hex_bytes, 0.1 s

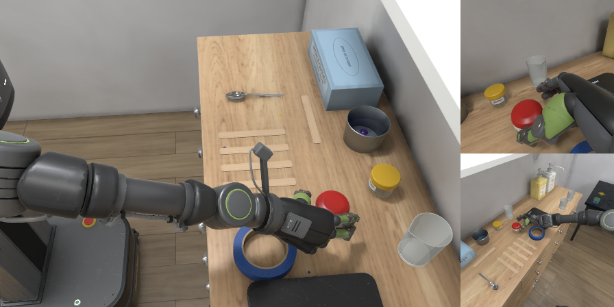R 172 630 366, 46 64 62, 80 0 -60, 74, tips 16 5 113, 26 96 111, 6 95 114, -12 46 64, -26 44 58. Camera 698, 0 79 61, 100 0 0

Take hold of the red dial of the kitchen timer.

7FA7FE84D7E88078052608008008008007F0801800800800800800800800800800
